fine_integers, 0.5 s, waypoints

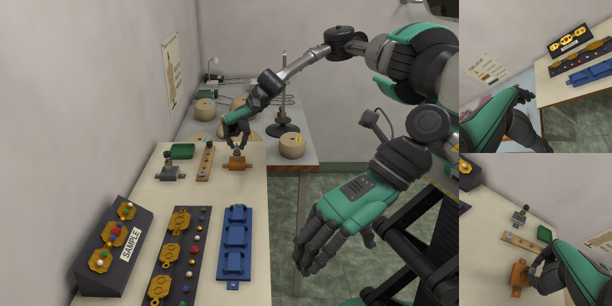R 464 -399 893, -1 0 -100, 84 -55 -1, 4, tips 15 32 124, 16 58 125, 7 44 67, -10 41 60, -21 40 54. L 457 180 992, 0 0 -100, -100 0 0, 96, tips 15 12 123, 21 -106 124, 4 -106 125, -12 -107 122, -28 -104 102. Base. Camera 696 551 1388, -19 -86 -47, -97 24 -5
46363,-39858,89347,-27604,-14938,127,436,1498,3191,12369,1577,5845,12522,682,4410,6716,-1024,4099,5971,-2128,3996,5432,45721,18002,99250,22211,-22217,5,9600,1514,1203,12308,2107,-10568,12423,402,-10622,12529,-1249,-10689,12155,-2810,-10440,10220,0,0,0

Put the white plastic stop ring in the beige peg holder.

46712,-40211,92296,-27603,-14937,128,0,1598,3680,12259,1665,5224,12338,674,4405,6747,-1048,4126,5939,-2121,3925,5511,45709,18008,99253,22212,-22217,9,9600,1514,1203,12308,2107,-10568,12423,402,-10622,12529,-1249,-10689,12155,-2810,-10440,10220,-6,-12,-3
